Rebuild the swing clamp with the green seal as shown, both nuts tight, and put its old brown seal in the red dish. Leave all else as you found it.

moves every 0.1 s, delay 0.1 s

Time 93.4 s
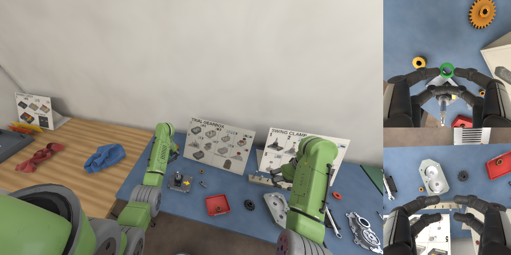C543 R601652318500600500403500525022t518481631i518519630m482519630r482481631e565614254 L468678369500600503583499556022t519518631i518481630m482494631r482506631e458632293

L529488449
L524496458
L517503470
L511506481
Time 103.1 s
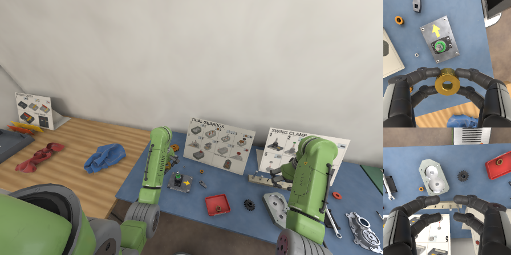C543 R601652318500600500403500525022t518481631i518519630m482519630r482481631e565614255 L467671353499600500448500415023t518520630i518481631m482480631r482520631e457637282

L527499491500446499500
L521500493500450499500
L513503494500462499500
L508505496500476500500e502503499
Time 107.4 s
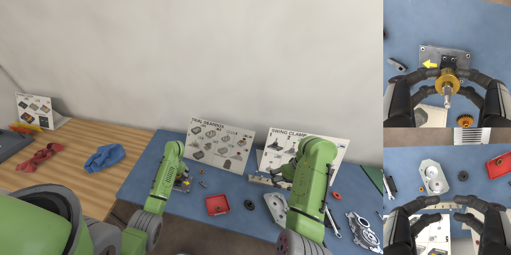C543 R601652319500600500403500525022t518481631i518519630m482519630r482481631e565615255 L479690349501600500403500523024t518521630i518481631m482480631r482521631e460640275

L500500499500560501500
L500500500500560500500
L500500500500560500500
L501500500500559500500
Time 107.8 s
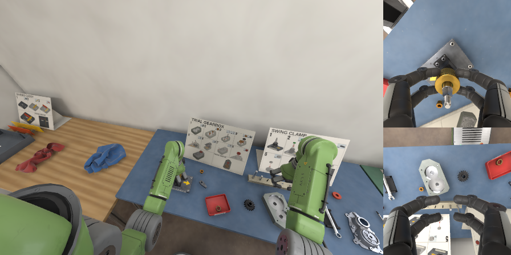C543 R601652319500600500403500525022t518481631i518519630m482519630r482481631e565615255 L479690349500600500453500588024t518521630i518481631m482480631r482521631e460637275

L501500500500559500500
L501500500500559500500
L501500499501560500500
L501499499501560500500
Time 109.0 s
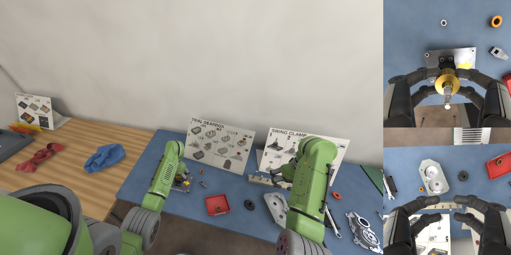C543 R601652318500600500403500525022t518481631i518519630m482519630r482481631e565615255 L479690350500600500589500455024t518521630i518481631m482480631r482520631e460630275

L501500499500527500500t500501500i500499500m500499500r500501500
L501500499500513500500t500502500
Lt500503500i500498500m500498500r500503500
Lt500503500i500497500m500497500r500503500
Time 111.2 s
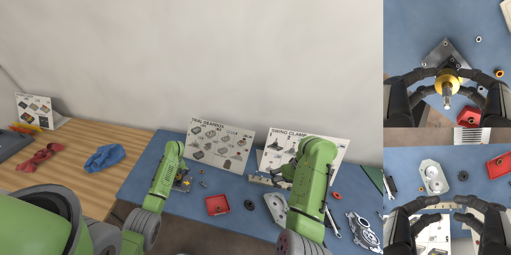C543 R601652318500600500403500525022t518481631i518519630m482519630r482481631e565614255 L479690349500600500579500562034t518525630i518476631m482476631r482525631e459633275

L500499499500438500500
L499499499500437500500
L500499499500438500500
L499500499500438500500
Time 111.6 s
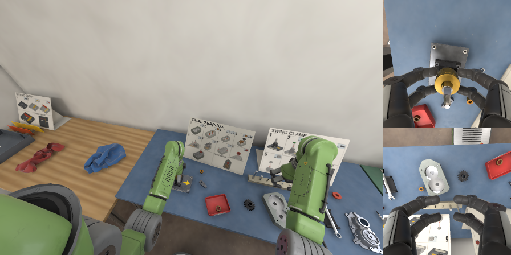C543 R601653318500600500403500525022t518481631i518519630m482519630r482481631e565615255 L479690349500600500502500600034t518525630i518476631m482476631r482525631e459636275

L499500499500438500500
L499499499500437500500
L500499499501437500500
L500499499501437500500
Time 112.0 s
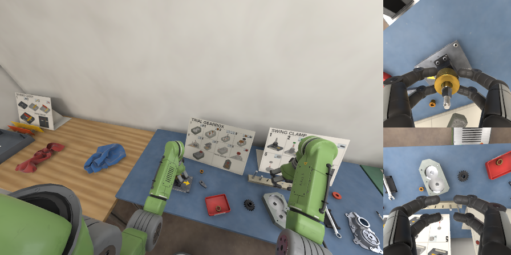C543 R601653318500600500403500525022t518481631i518519630m482519630r482481631e565615255 L479690349500600500424500565034t518525630i518476631m482476631r482525631e460639275

L500500499500438499500
L499499500500438499500
L499499499500438500500
L499499499500438500500
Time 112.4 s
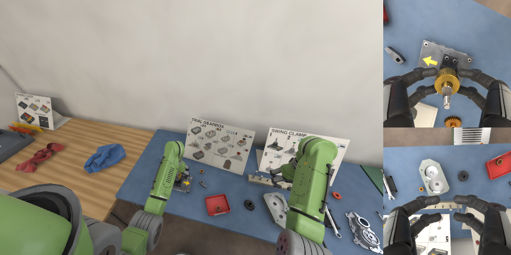C543 R601652318500600500403500525022t518481631i518519630m482519630r482481631e565615255 L479690349500600500402500482034t518525630i518476631m482476631r482525631e460642276

L500500499500438500500
L499499499500440499500t500497500i500503499m500503499r500497499
L500499499500455499500t500495500i500506499m500505499r500494499
L499499499500472500500m500505500
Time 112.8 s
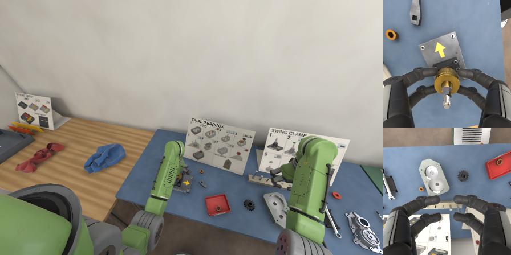C543 R601653318500600500403500525022t518481631i518519630m482519630r482481631e565615255 L479690349500600500450500413032t518524630i518476631m482476631r482524631e460644276

L500500499500487500500t500497500i500505500m500505500r500495500
L499500499t500502500i500499500m500499500r500498500
Lt500499499i500504498m500504498r500496498
L499500499t500496497i500509495m500509495r500491495
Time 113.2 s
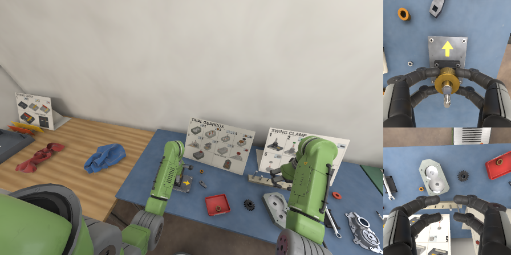C543 R601653318500600500403500525022t518481631i518519630m482519630r482481631e565615255 L479690349500600500475500403025t518521631i518480631m482480631r482520631e460644276

Lm500509496r500492496
hold
L499499499500508500500i500509496
L499499499500522500500
L499499499500538500500
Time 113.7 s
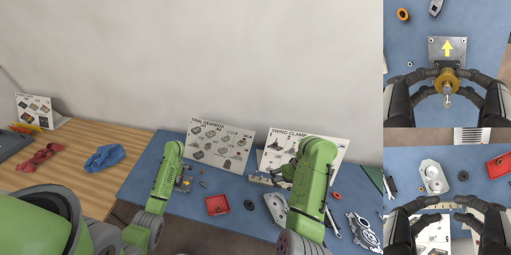C543 R601653318500600500403500525022t518481631i518519630m482519630r482481631e565614255 L479690349500600500471500404025t518521630i518480630m482480630r482519630e460644276

L499499499500551500500
L499499499500559500500t500495498i500511496m500510496r500490496
L500499499500562500500i500512495m500511495r500489495
L499499498500563500500t500494497i500513494m500512494r500488494
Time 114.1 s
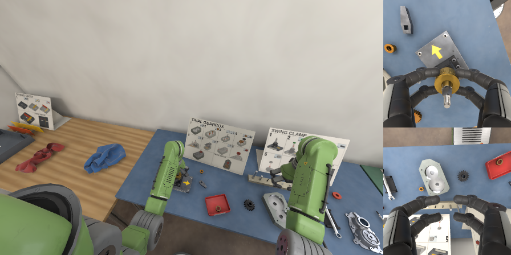C543 R601653318500600500403500525022t518481631i518519630m482519630r482481631e564614255 L479690349500600500419500442025t518521630i518480630m482480630r482519630e459643276

L499500498500563500500r500487494
L499500498500563500500
L499500498500562500500
L499500498500562500500
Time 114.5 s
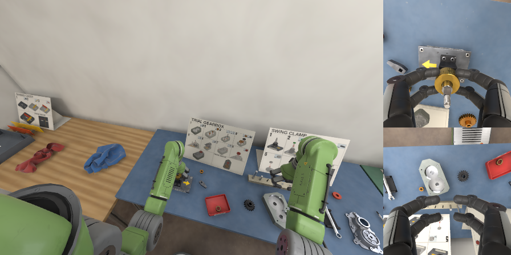C543 R601653318500600500403500525022t518481631i518519630m482519630r482481631e564614254 L479690349500600500404500527025t518521630i518480630m482480630r482520630e459641275

L499500498500563500500
L499500498500563500500
L499500498500562500500
L499500498500562500500
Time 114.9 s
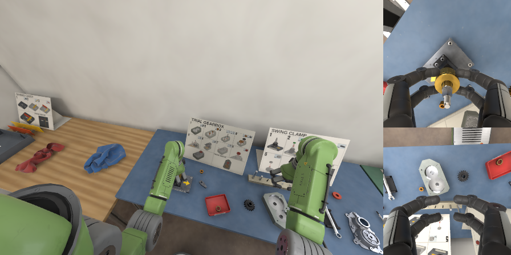C543 R601653318500600500403500525022t518481631i518519630m482519630r482481631e565614255 L479690349500600500460500592025t518521630i518480630m482480630r482520630e459639275

L499500498500563500500
L499500498500562500500
L499500498500562500500
L499500499500563500500
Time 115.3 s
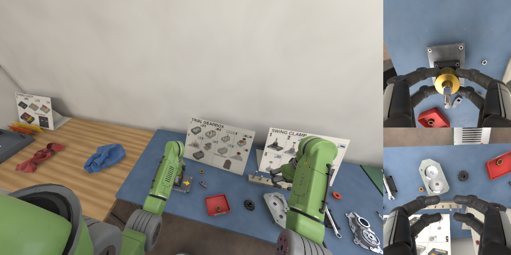C543 R601653318500600500403500525022t518481631i518519630m482519630r482481631e565614255 L479690349500600500545500589025t518521630i518480630m482480630r482520630e459636275

L499500499500562500500
L499499499500562500500
L499500499500562500500
L499500499500563500500
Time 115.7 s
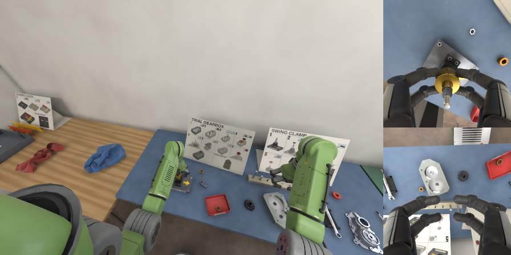C543 R601653318500600500403500525022t518481631i518519630m482519630r482481631e565615255 L479690349500600500598500521025t518521630i518480631m482481630r482520630e459634275

L499500499500563500500
L499499499500553500500t500497498i500507497m500506497r500493497
L499499499500537500500t500500501i500501500m500501500r500499500
L499499499500520500500t500501500i500499500m500499500r500501500
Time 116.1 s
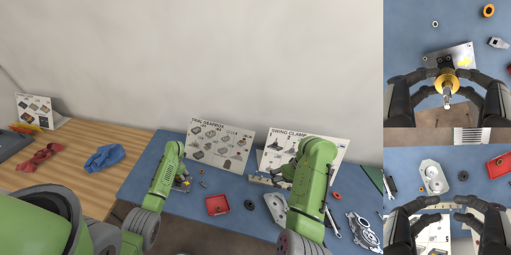C543 R601653318500600500403500525022t518481631i518519630m482519630r482481631e565615255 L479690349500600500581500441025t518521630i518480630m482480630r482520630e459631275

L499500498500508500500t500502500i500498500m500498500r500502500
Lt500503500i500497500m500497500r500503500
Lt500503500i500497500m500497500r500503500
Li500497500
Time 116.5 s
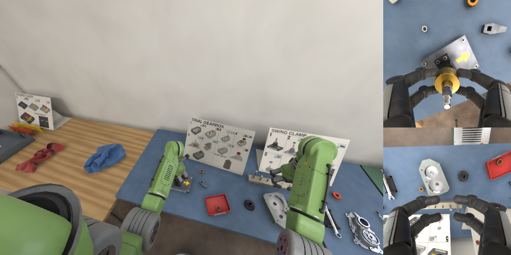C543 R601653318500600500403500525022t518481631i518519630m482519630r482481631e565614255 L479691349500600500568500427029t518523630i518478631m482479630r482522631e459630274

L500499500501492500500
L500499500501478500500m500499500r500501500
L500499499500462500500t500499500m500499500
L499499499500448500500m500499500
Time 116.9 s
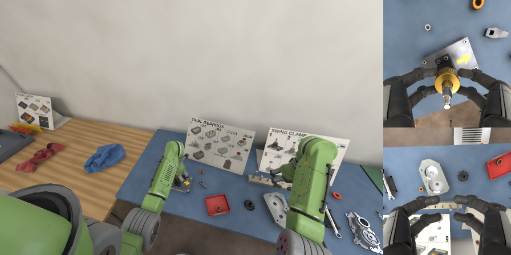C543 R601653318500600500403500525022t518481631i518519630m482519630r482481631e565614255 L479691349500600501578500437034t518525630i518476631m482477631r482524631e459631274

L499499499500441500500
L499499499500438500500
L500499499500437500500
L500500499500437500500
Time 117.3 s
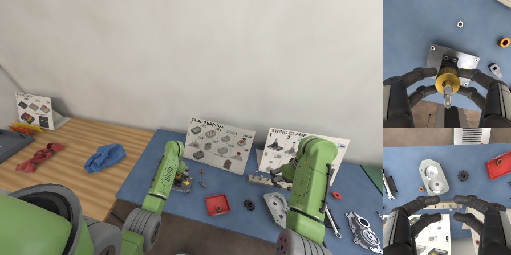C543 R601653318500600500403500525022t518481631i518519630m482519630r482481631e565614255 L479690349500600500599500511033t518524630i518475631m482476631r482524631e459633275

L500499500501438500500
L499500499501438500500
L500499499500438500500
L500500499500437499500
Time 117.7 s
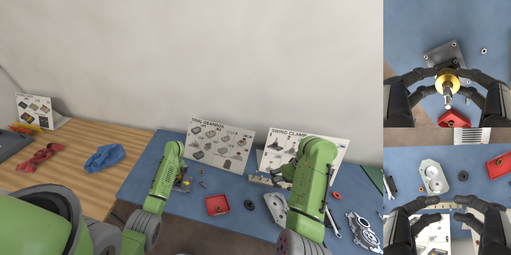C543 R601653318500600500403500525022t518481631i518519630m482519630r482481631e565615255 L479690349500600501554500584033t518524630i518475631m482476631r482524631e459637275

L499500499500437500500
L499500499500438500500
L500499499500438500500
L500499499500438500500
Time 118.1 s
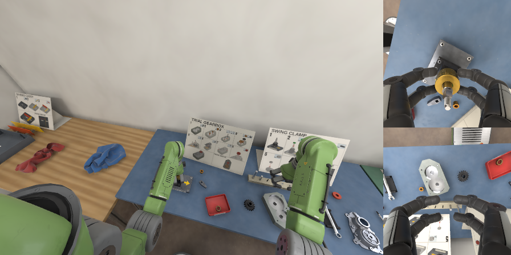C543 R601653318500600500403500525022t518481631i518519630m482519630r482481631e565615255 L479691349500600500469500595033t518524630i518475631m482476631r482524631e459639275

L499499499500437500500
L499499500500438499500
L499500499500438500500
L500500499500437500500
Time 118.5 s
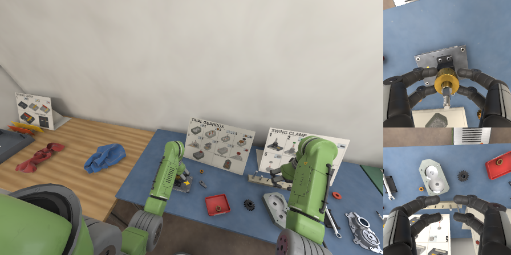C543 R601653318500600500403500525022t518481631i518519630m482519630r482481631e565614255 L479690349500600500407500537033t518524630i518475631m482476631r482524631e459642275

L500499499500438500500
L500499500500437500500
L499499499500437500500
L500499499501438500500
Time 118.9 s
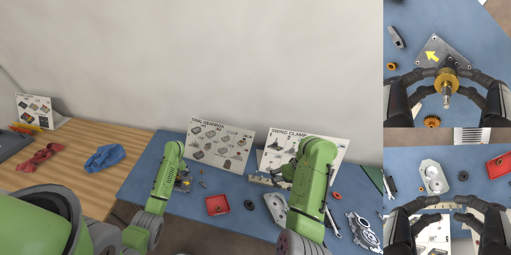C543 R601653318500600500403500525022t518481631i518519630m482519630r482481631e565614255 L479691349500600500413500451033t518524630i518475631m482476631r482524631e460644276

L499500499501448500500t500495500i500505500m500505500r500495500
L500500499500464499500
L499499499500480499500i500505500m500505500r500495500
L499499499500492500500t500502500i500501500m500501500r500495500
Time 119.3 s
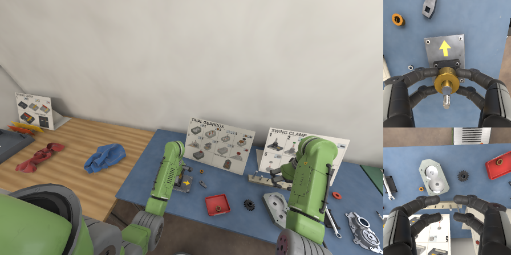C543 R601653318500600500403500525022t518481631i518519630m482519630r482481631e565614255 L479691349500600500468500405027t518521631i518478631m482479631r482521631e460645276

Lr500495500
Lt500500499i500503499m500503499r500498499
Lt500496498i500508496m500508496r500493496
Lt500493497i500512494m500512494r500489494
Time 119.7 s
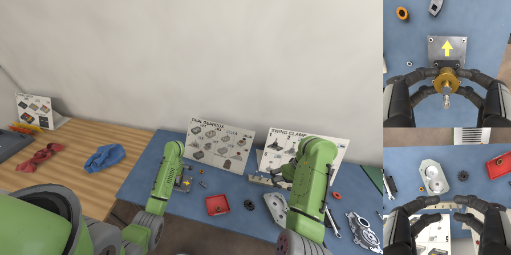C543 R601653318500600500403500525022t518481631i518519630m482519630r482481631e565614255 L479690349500600500475500403027t518522630i518479631m482480631r482518631e460645276

Lt500493497i500514493m500513493r500487493
L500499499500508500500t500495498i500510495m500509495r500491495
L500499499500522500500i500511495m500510495r500490495
L499499499500538500500i500510495m500509496r500491495
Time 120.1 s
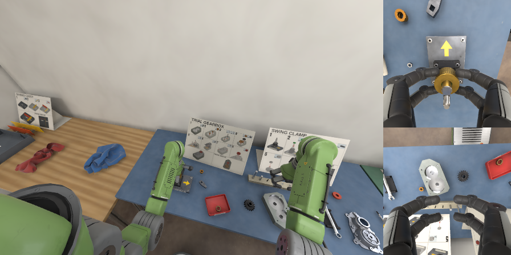C543 R601653318500600500403500525022t518481631i518519630m482519630r482481631e565614255 L479691349500600500467500405026t518521630i518479631m482480631r482519631e460645276

L499499499500552500500i500511495m500510496r500490495
L500499499500559500500t500494497i500512494m500511494r500489494
L500499499500562500500t500493497i500513493m500513494r500488493
L500499498500562500500i500514493r500487493
